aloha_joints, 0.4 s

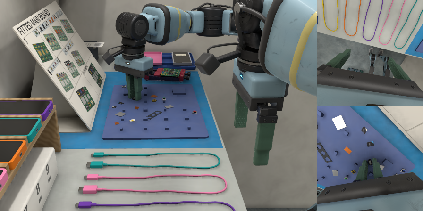R joints 117 38 -81 79 85 -95 -10, 608 -256 19, 0 -1 -100, 77 -64 0, 16. L joints 137 54 -83 124 109 -101 72, 404 226 142, 0 0 -100, 0 -100 0, 110. Torso joints 339. Base. Camera 572 722 426, -3 -91 -41, -100 4 0
[2.389, 0.941, -1.442, 2.164, 1.896, -1.761, 1.265, 1.00, 2.045, 0.656, -1.421, 1.375, 1.485, -1.665, -0.169, 0.14, 0.339, 0.000, 0.000, 0.000]

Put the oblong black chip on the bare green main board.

[2.389, 0.940, -1.442, 2.164, 1.896, -1.761, 1.265, 1.00, 2.066, 0.653, -1.408, 1.371, 1.496, -1.693, -0.170, 0.22, 0.339, 0.000, 0.000, 0.000]
